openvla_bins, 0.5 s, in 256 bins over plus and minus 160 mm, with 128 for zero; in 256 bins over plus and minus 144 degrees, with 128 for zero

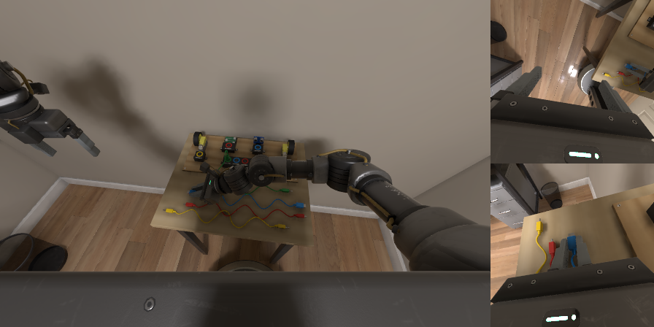R -190 105 660, -81 26 52, 12 -80 59, 16. L -466 -33 475, 0 59 81, 100 0 0, 110. Base. Head 0 54. Camera 1422, 0 -59 -81

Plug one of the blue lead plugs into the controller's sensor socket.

163 64 73 113 135 137 0 128 128 128 128 128 128 255 128 128 128 128 128
